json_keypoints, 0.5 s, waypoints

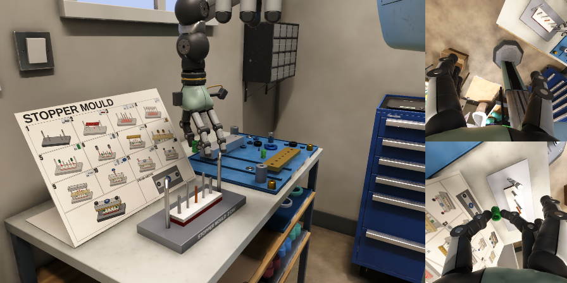R 517 -125 162, -2 1 -100, -73 68 2, 14, tips 0 -17 145, 23 82 143, 0 14 146, -23 82 143. L 373 241 446, 0 0 -100, 0 -100 0, 126, tips 0 76 145, 23 -74 147, 0 -74 147, -23 -74 147. Base. Camera 355 640 418, 15 -94 -31, -99 -15 1
{"right": {"points": [519.1, -126.3, 282.1, 529.2, -136.3, 161.8, 504.7, -113.3, 162.5], "thumb": [0.0, -16.9, 144.9], "index": [23.0, 82.1, 142.7], "middle": [0.0, 14.4, 146.5], "ring": [-23.0, 81.7, 142.7]}, "left": {"points": [372.8, 240.5, 566.0, 372.7, 167.6, 445.9, 372.6, 313.7, 446.1], "thumb": [0.0, 75.7, 144.9], "index": [23.0, -74.0, 146.6], "middle": [0.0, -74.0, 146.6], "ring": [-23.0, -74.0, 146.6]}, "base": [0.0, 0.0, 0.000]}

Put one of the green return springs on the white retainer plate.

{"right": {"points": [531.3, 15.2, 261.5, 533.8, 13.7, 141.1, 515.6, 22.8, 142.4], "thumb": [0.0, -10.9, 143.1], "middle": [0.0, 6.3, 143.2], "ring": [-23.0, 81.8, 142.6]}, "left": {"points": [372.8, 242.2, 565.8, 372.6, 168.9, 445.9, 372.5, 315.0, 445.7]}, "base": [0.1, 0.2, 0.001]}
